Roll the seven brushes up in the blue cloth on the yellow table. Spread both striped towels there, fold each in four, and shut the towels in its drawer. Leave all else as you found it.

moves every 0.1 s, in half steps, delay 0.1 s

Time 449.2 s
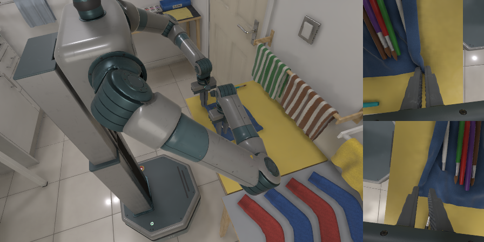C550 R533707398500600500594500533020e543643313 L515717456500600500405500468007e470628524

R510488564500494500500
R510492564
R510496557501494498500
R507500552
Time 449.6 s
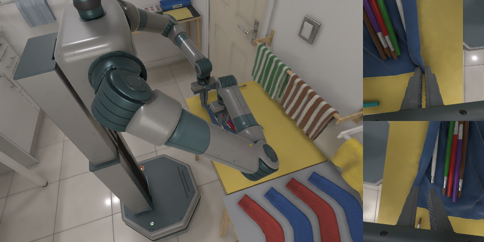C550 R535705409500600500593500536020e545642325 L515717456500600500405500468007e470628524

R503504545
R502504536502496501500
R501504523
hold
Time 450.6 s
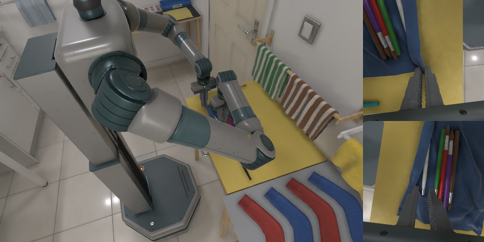C550 R535706417500600500592500539020e545642332 L515717456500600500405500468007e470628524

R498514499
R498522499501498498495
R500530500499498498494
R500534500499496498500
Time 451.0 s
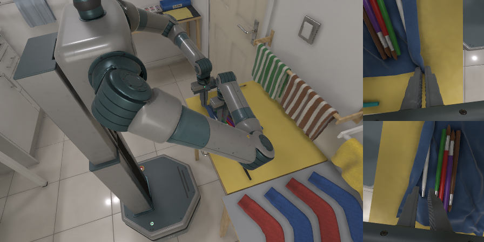C550 R535709417500600500592500539017e544643332 L515717456500600500405500468007e470628525

R500536500
R500532500
R500528500500498500500
hold
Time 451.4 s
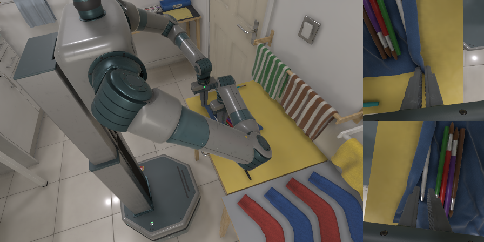C550 R536715417500600499591500541017e543645333 L515717456500600500405500468007e470628524

R498508499
hold
hold
hold
hold
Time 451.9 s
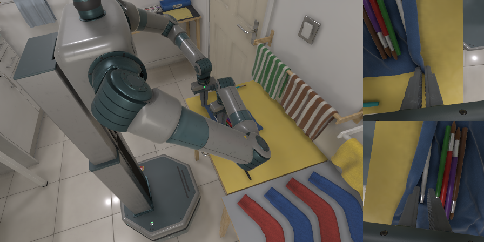C550 R535716417500600500591500541017e542645333 L515717456500600500405500468007e470628524

hold
hold
R499498496
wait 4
R500500500
R500502500
R500504500
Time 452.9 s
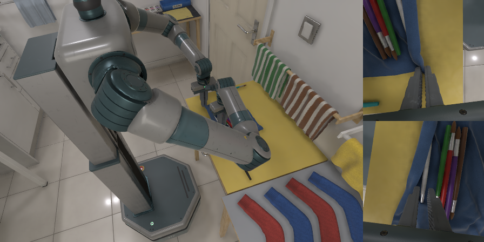C550 R536716417500600500591500541017e542645333 L515717456500600500405500468007e470628524

R499506498
R499508498
R499510498
R499510498
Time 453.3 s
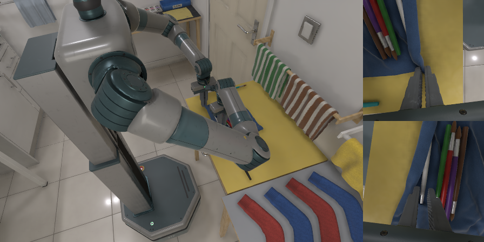C550 R536717417500600500591500541017e542645333 L515717456500600500405500468007e470628524

R499508498
R498506499
hold
hold
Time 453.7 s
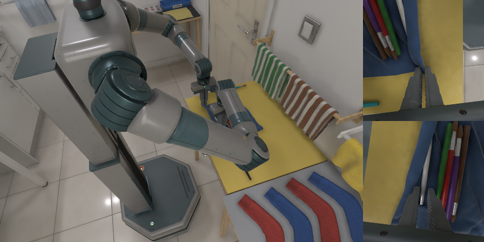C550 R536719417500600500591500541017e542646333 L515717456500600500405500468007e470628524

hold
R499498498
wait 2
R499498498500500500495
hold
R499498498500500500497
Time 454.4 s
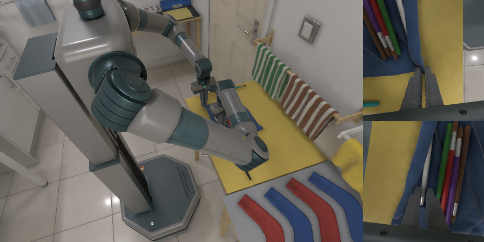C550 R536719417500600500591500541012e541646333 L515717456500600500405500468007e470628524

hold
R499498498500500500497
hold
hold
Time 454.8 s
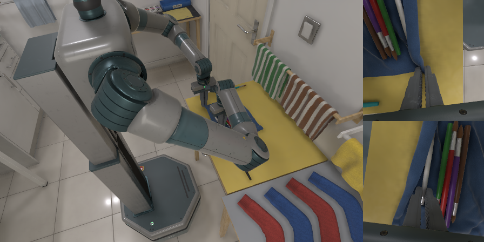C550 R536719417500600499591500541008e541646333 L515717456500600500405500468007e470628524

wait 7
L498498499
R502498494 L498498501
R502498492 L497498503
R503496489 L496498505
R503496489 L496498505
R504496487 L496498505
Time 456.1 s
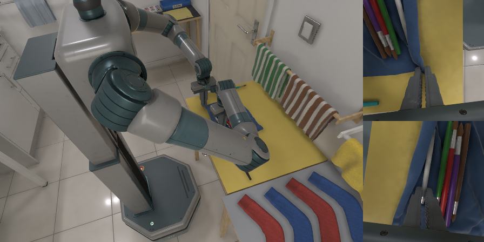C550 R536719416500600499591500541008e542646332 L514717456501600500405500468007e469628525

R504496487 L496498507
R504496487 L498498508
R503496489 L498498508
R503496489 L498498506
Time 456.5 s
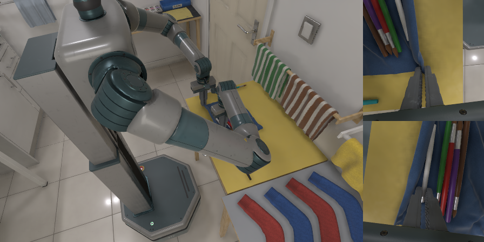C550 R537719414500600499591500541008e542645330 L514717458500600500405500468007e468627526

R503496490 L496498505
R500498492
R500498494
hold
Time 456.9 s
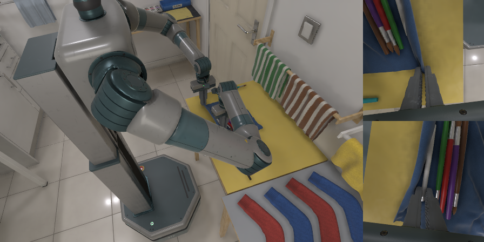C550 R537718413500600500591500541008e542645329 L514717458501600500405500468007e468627526

hold
L499498498500500500495
hold
hold
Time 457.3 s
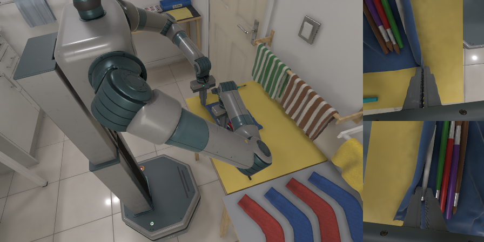C550 R537718413500600500591500541008e542645329 L514717459500600500405500468002e468627526

hold
R499498498504500501500
R499496498506500502500
R499494498510500503500
R499492498511500503500
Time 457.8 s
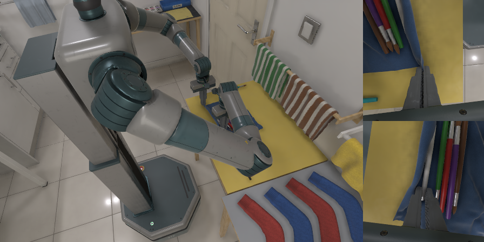C550 R537718413499600501591500541008e542645328 L514717458500600500405500468002e468627526

R499492498513500504500e502494471
R498492499515500507500
R501492498515500507500
R500490500515500507500
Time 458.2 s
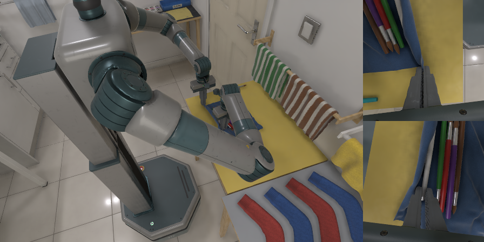C550 R537717413497600508591500541008e542645323 L514717458500600500405500468002e468627526

R499490498515500507500
R499492498515500507500
R499494498513500504500
R499494498511500503500
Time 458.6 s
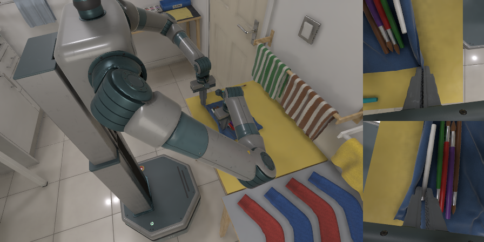C550 R537716413493599516591500541008e542645318 L514717458500600500405500468002e468627526

hold
hold
hold
hold
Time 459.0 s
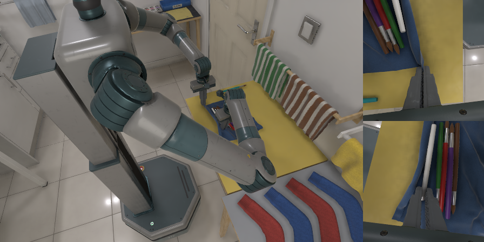C550 R537716413492598520591499541008e541645315 L514717458500600500405500468002e468627526

L498498499500500500522
hold
hold
hold
hold
